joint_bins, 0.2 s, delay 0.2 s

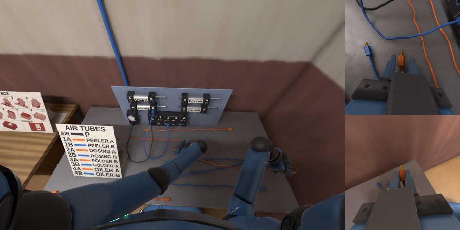R joints 24 -3 122 -53 -101 62, 315 -513 1003, -22 -76 -61, -96 28 0, 16. L joints -45 29 45 -37 -91 116, 493 -6 787, 25 59 -77, 92 -39 0, 34. Torso joints 718. Base. Camera 106 3 1638, 62 3 -78, 4 -100 0

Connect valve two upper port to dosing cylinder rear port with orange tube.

128 128 128 128 128 128 1 128 129 123 128 132 130 93 128 128 128 128
